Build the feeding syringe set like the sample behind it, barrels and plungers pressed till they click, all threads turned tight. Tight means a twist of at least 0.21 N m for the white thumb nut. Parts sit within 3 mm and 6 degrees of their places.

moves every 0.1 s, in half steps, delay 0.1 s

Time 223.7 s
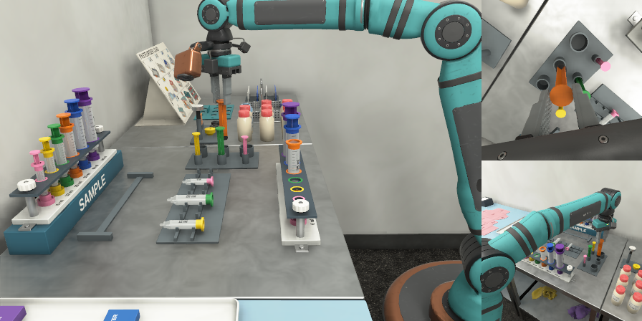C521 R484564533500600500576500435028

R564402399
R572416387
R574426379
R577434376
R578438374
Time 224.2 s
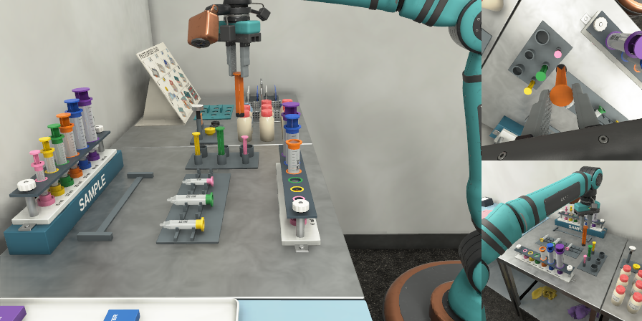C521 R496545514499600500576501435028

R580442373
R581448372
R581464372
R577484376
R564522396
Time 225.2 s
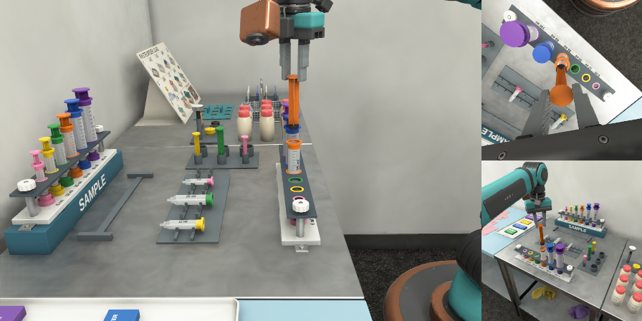C521 R525541467500600500576500435028

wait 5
R502498501
hold
hold
R504510500
R504524500
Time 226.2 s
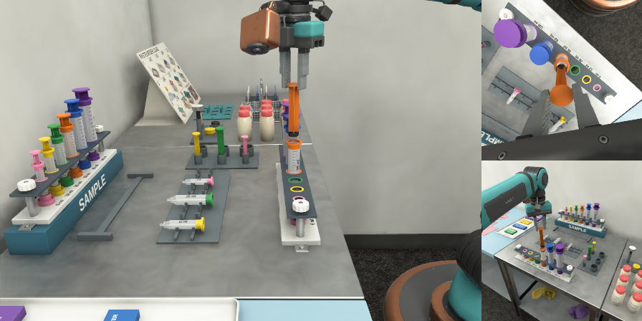C521 R525544467500600500576500435028

R504532500
R502534501
R502538501
R502550501
R503566499
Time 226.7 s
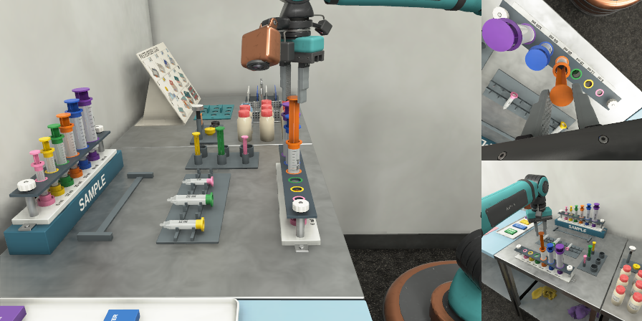C521 R525552467500600500576500435028

R503578499
R502574501
R502562501
R502548501
R503538499
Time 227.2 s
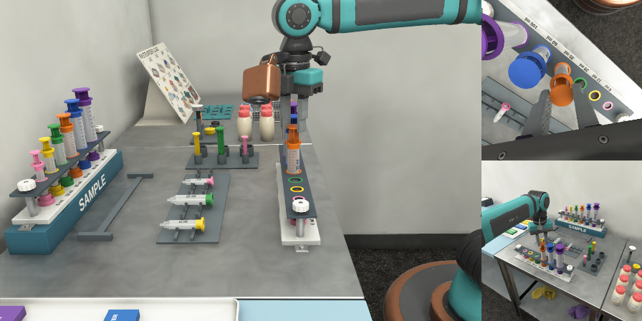C521 R525568468500600500576500435028

R503524499
R500516500
R500508500
R500498500
R502496501
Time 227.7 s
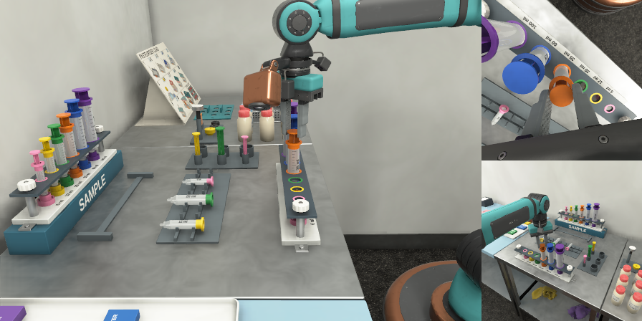C521 R525570467500600500576500435028

hold
hold
hold
hold
R503496499502500501511
hold
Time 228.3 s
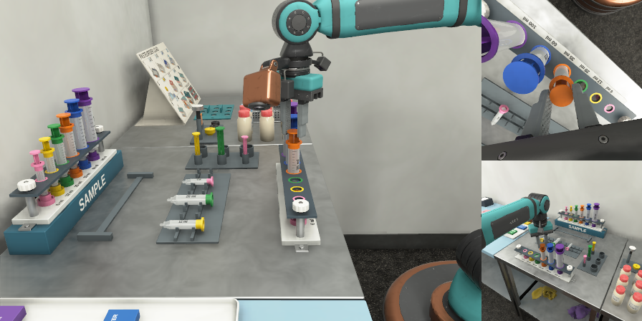C521 R525570468500600499576500435028

hold
hold
hold
hold
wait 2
R500476500
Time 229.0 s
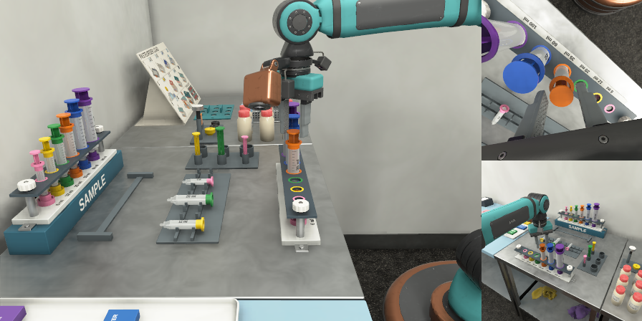C521 R525569468499600500576501435039

R498456499497504501500
R483452494494514506500
R463466488488528511500
R433496479484542518500
R408524473482552524500
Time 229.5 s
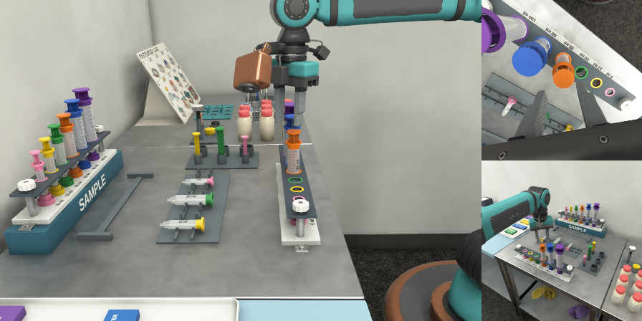C521 R521562466495600496568500427039

R390550468482558529500
R379564466482562531500
R376570468485562535500
R379574471489562536500
R392574476494556536500
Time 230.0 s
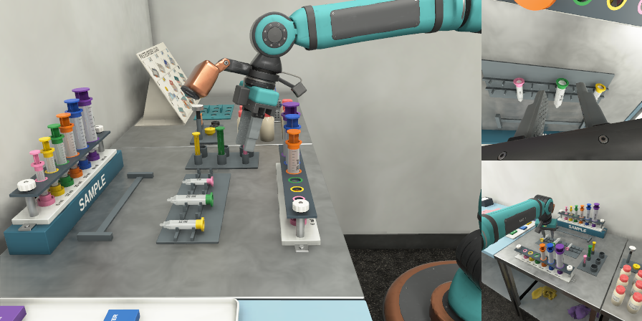C521 R498573460473596490533500406039

R409570480497550531500
R439558485498538525500
R465546492500526519500
R486528496500514512500
hold
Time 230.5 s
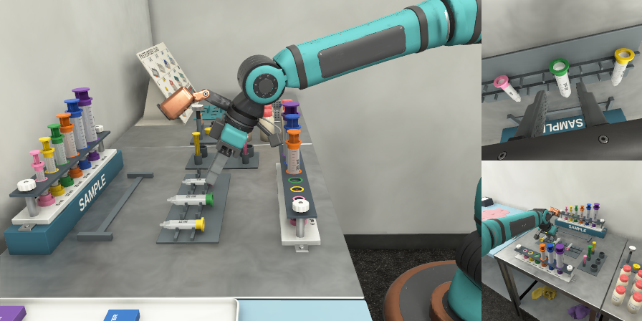C521 R479589456451587502497500400039

hold
hold
hold
R503518499
R503538499503502499500
R501550498
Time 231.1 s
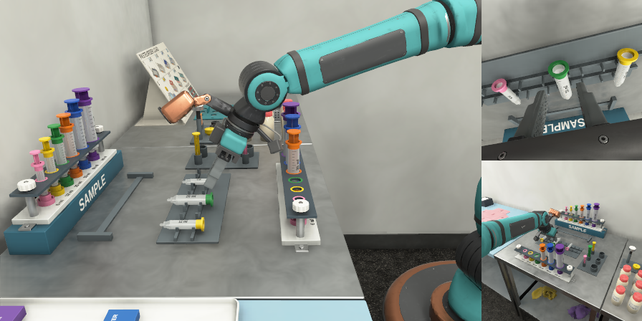C521 R479591455450586502495500400039

R501546498
R503540499
R502534501
R502522501
hold
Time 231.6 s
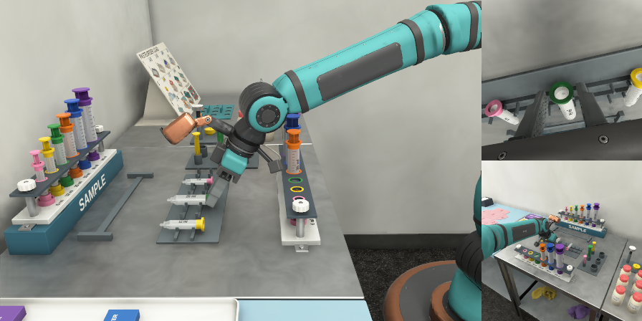C521 R478602455450587504494501400039

hold
hold
R503496499500500500461
hold
hold
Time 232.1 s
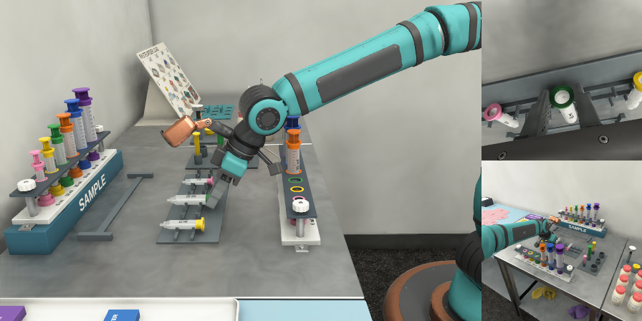C521 R478602455450587504494501400031

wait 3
R501476498
R503452499498496499500
R514436497500482486500
R527436496501464472500
R540438492504448460500
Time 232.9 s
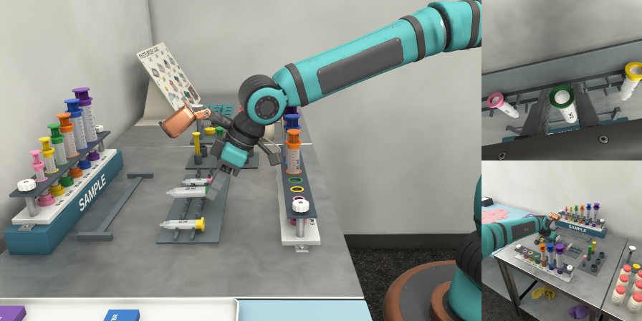C521 R479596455452588502498501400030

R555442492507438455500
R565444494512434451500
R569448496517432451500
R569450499523434453500
R568452501528434456500
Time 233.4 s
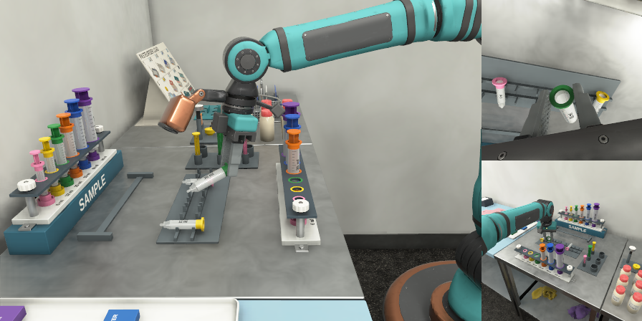C521 R491583454485599495543502410030

R567452502534434458500
R566450504536434461500
R565450506540434466500
R561452508544434471500
R558452509548434476500
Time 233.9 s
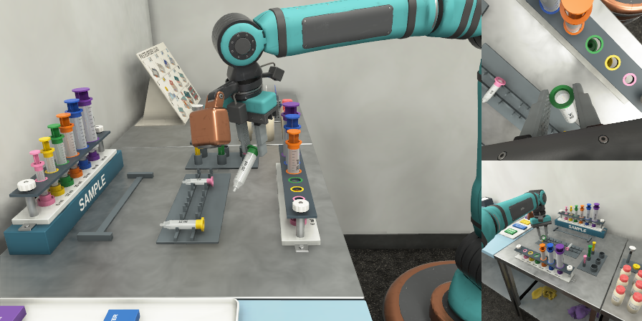C521 R505573455512597520583501444030

R556452509550434482500
R554452508551436487500
R550454508550436492500
R546460506552434497500
R540468504551434502500
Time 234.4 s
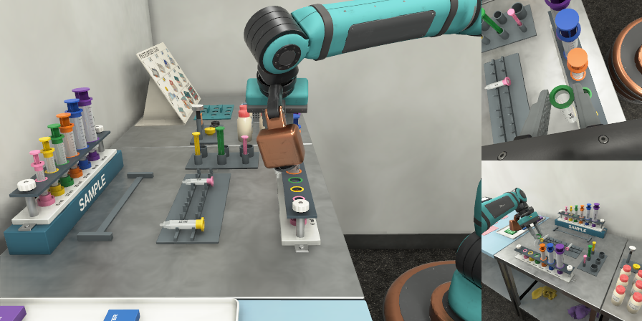C521 R517563456504580560600501492030

R537484502550436508500
R529500499545438512500
R517522499533452511500
R507534500521470508500
R500530500
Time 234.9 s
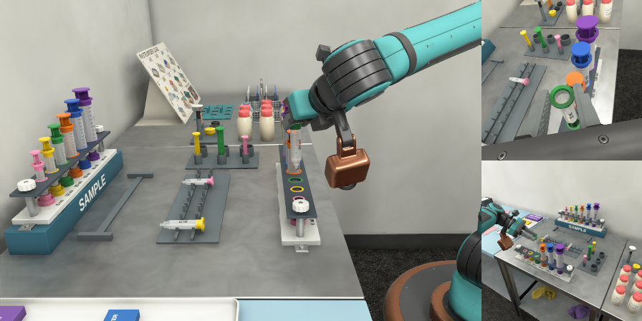C521 R524560457466553578592500540030

R500514500502496501500
hold
hold
R503498502
hold
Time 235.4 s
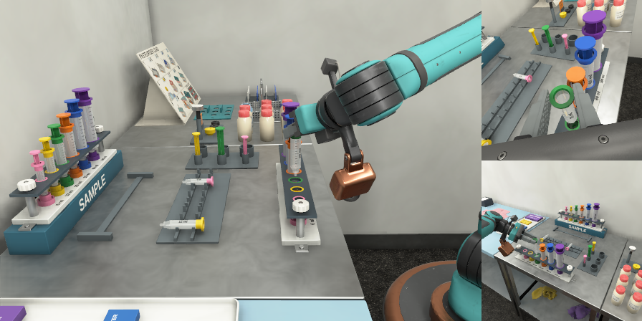C521 R524565457461549578589500545030

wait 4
R501516503
R501534503
R501548503
R502550501
R502544501
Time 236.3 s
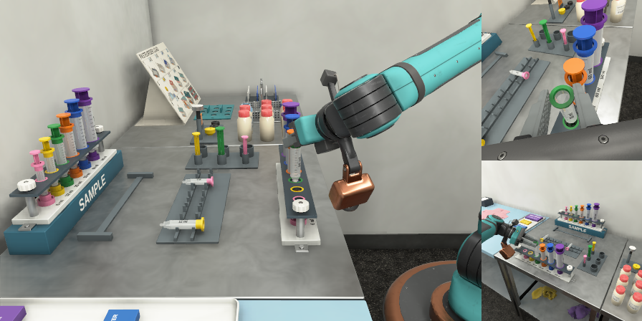C521 R524571457461549578589500545030

R502538501
R502530501
R502528501
R502526501
hold
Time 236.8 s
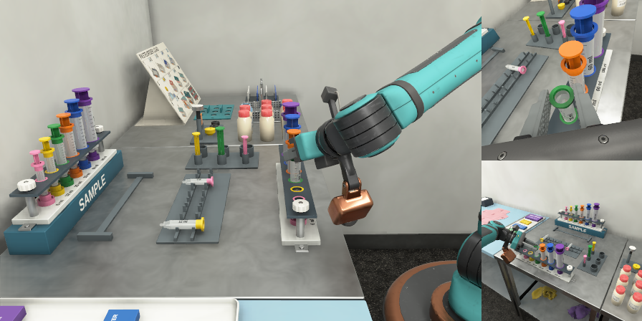C521 R524577457460548578589501545030

R501510503
R500502504
R500500504
hold
hold
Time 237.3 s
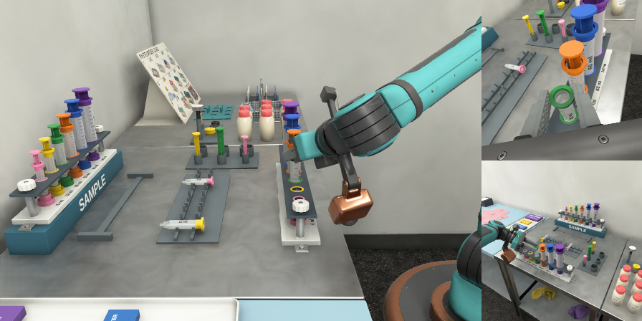C521 R524577457461549578589500545030

R503498502498500499510
R503500502498500499509
R502498501
hold
hold
R502498501
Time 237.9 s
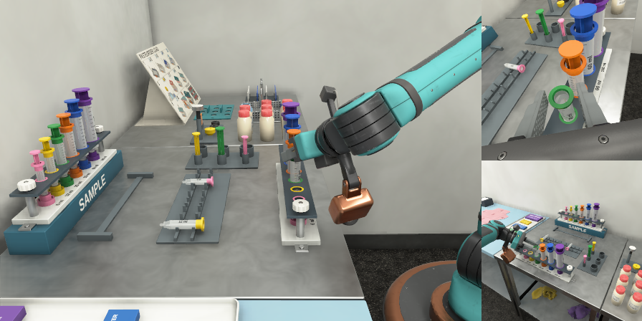C521 R524577457461550577589500545039

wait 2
R502474501
R501450503498502499500
R498424515490512496500
R490416531483522494500
R472416558470534491500
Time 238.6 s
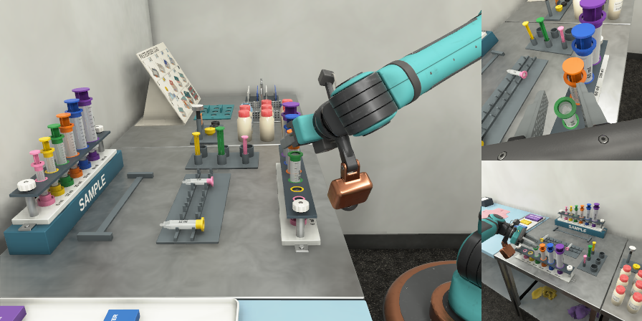C521 R524568458465553577591500542039

R456426584463544488500
R442446606457550489500
R436468616455554493500
R432490618452556498500
R429506619451556502500
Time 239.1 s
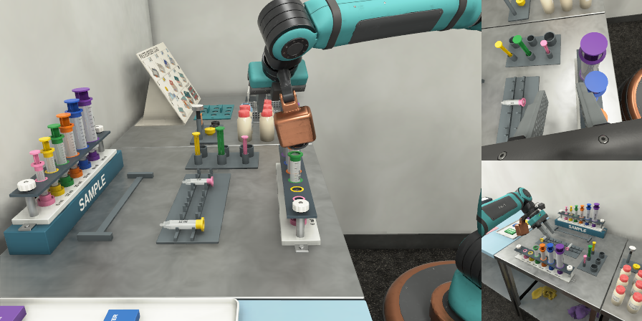C521 R512556478496577563600500507039

R428520618452556505500
R426528617453554510500
R425534614455554514500
R425536611456552517500
R428540601459550519500
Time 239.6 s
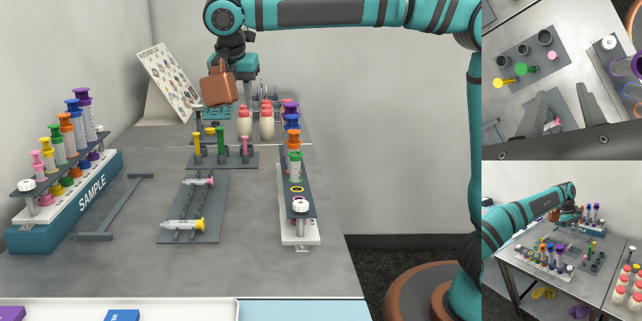C521 R495562504511596528593500464039

R436540590464546522500
R455536564473540521500
R471528538479530518500
R486516515488518511500
hold
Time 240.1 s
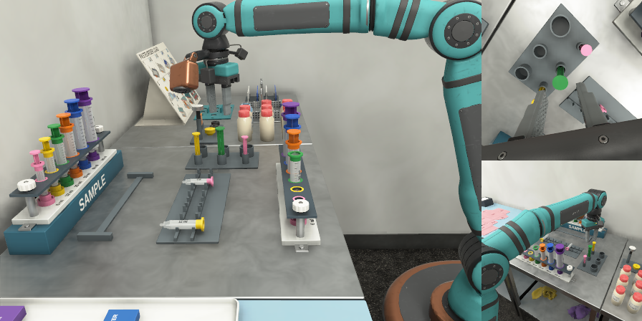C521 R483570521501600501577499436039

hold
hold
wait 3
R504496498
R503496495
hold
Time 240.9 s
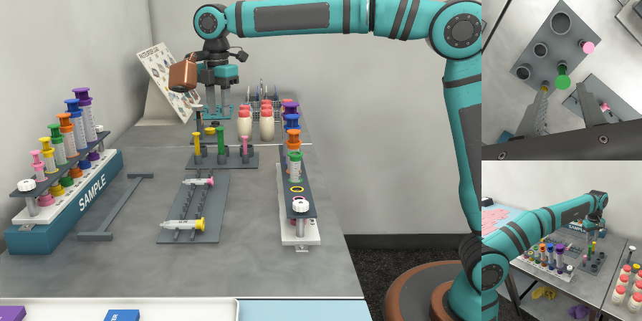C521 R482571521500600500576500435039

hold
hold
R504516498
R504534498500498500500
R503544499
R501542498
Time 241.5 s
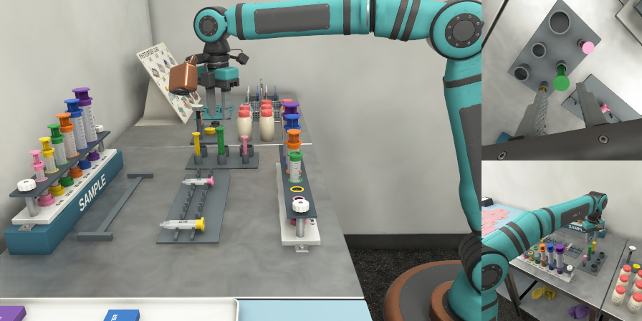C521 R482573520500600500576500435039

R503536499
R503530499
R503518499
hold
hold
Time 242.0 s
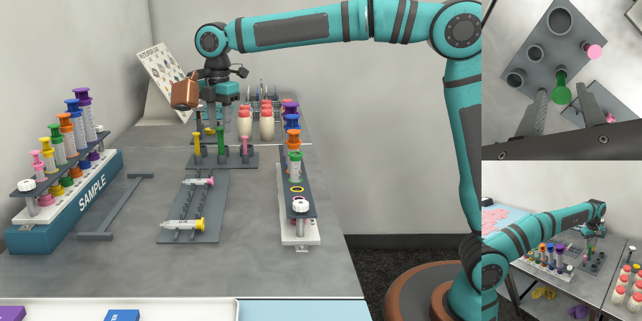C521 R482582520500600500576500435039

hold
R503496499502500501461
hold
hold
hold
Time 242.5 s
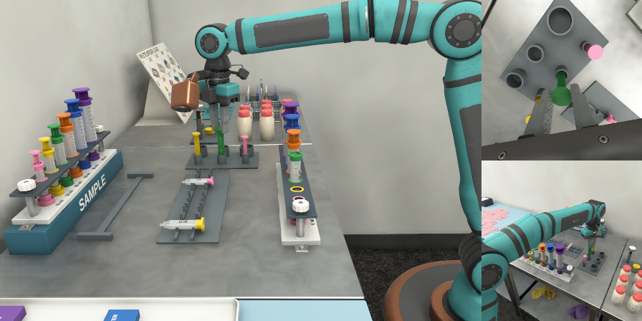C521 R482582520500600500576501435024

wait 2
R503474499
R504452498
R507432493
R513426482
R528420456
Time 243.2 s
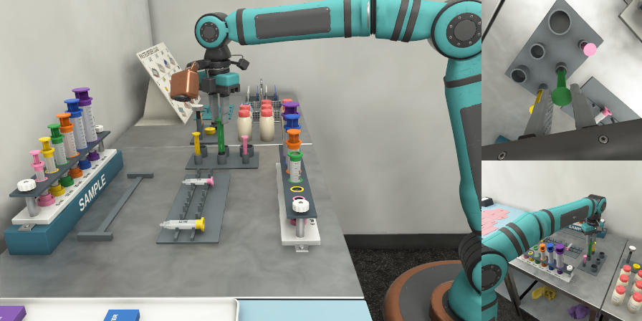C521 R483574520500600501576501435024

R547418430
R562422407
R571426396
R571432391
R572434390498500499500
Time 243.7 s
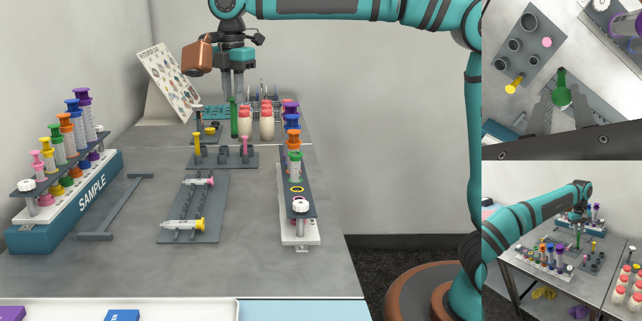C521 R494557502499600501576501435024

R574436388
R576438387
R577442386
R576446385
R576458385
